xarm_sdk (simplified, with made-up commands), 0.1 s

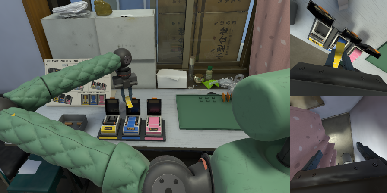R 755 -518 277, 0 0 -100, 0 -100 0, 110. L 578 426 182, -7 -3 -100, 36 -93 1, 23. Base. Camera -219 263 726, 83 8 -56, 6 -100 -4
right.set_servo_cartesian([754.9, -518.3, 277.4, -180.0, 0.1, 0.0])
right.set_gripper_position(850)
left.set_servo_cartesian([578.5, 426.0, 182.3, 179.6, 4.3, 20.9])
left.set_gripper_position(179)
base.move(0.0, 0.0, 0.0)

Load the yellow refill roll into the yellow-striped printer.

right.set_servo_cartesian([755.0, -518.4, 277.5, -179.9, 0.1, 0.0])
left.set_servo_cartesian([575.5, 461.4, 159.8, 180.2, 6.8, 13.5])
left.set_gripper_position(145)
base.move(0.0, 0.1, 0.0)
